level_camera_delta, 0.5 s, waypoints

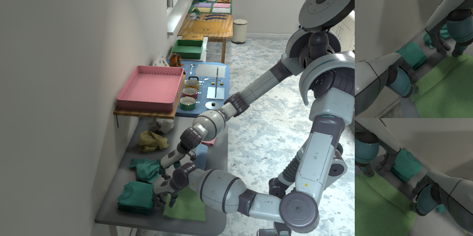R -39 1099 1100, 9 100 0, -100 9 -3, 14, tips 22 41 153, 30 75 154, 6 75 155. L -60 1102 940, 9 100 -2, 95 -9 -31, 15, tips 21 -40 153, 30 -76 155, 6 -76 154. Base. Camera 1892, -1 56 83, 100 1 0

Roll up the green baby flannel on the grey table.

R497505499499500498501t500500500i500501500m500500500 L497504499500500498501t500500500i500500500m500500500
